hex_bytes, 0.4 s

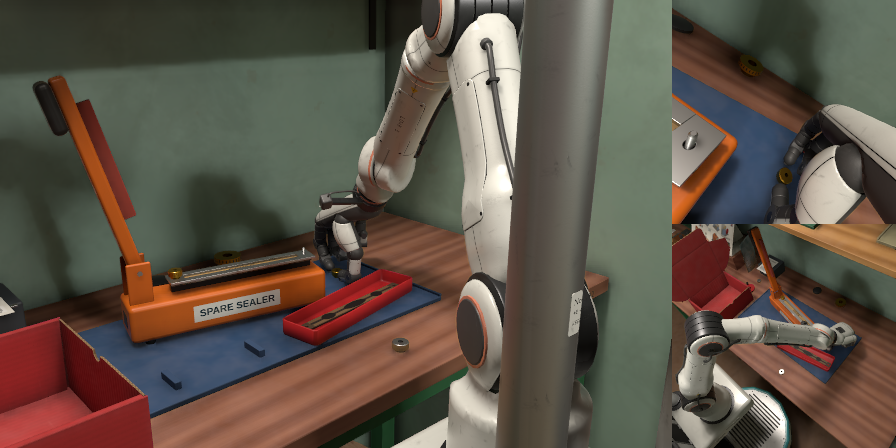R -3 499 1229, -1 100 3, -49 -3 87, 16, tips 24 40 155, 24 93 156, 9 62 105, -14 57 94, -30 56 84. Camera 507, 0 30 95, 100 1 0

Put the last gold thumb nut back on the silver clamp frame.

7FE7FF813800800800E968018377FD8007C3800800800800800800800800800800
